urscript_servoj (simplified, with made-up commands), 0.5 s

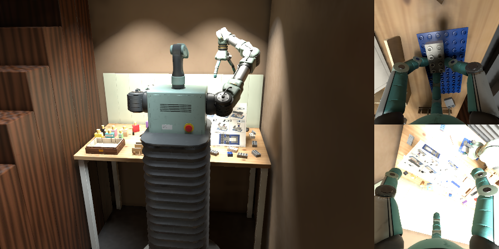R joints 126 28 -97 70 -119 142 79, 524 -203 481, 0 0 -100, 0 100 0, 142, tips 0 -82 147, 71 41 147, -71 41 147. L joints 85 6 -115 113 -129 81 -60, 346 -24 31, 0 -1 -100, -85 -53 0, 31, tips 0 25 146, 22 -13 146, -17 -10 144. Torso joints 414. Base. Camera -1328 -227 810, 93 13 -34, 13 -99 -1
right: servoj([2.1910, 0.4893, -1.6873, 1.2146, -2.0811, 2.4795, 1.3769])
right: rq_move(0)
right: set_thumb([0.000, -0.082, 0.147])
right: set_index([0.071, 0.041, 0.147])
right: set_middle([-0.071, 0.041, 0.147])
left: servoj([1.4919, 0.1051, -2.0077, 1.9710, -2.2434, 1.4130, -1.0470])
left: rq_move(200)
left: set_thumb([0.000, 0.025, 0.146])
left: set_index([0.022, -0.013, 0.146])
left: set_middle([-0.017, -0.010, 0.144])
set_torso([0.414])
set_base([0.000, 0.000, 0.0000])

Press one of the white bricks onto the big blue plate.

left: servoj([1.5135, 0.1070, -1.9943, 1.9848, -2.2240, 1.4254, -1.0501])
left: rq_move(190)
left: set_thumb([0.000, 0.028, 0.147])
left: set_index([0.024, -0.014, 0.146])
left: set_middle([-0.020, -0.012, 0.144])
set_base([0.000, 0.000, -0.0001])
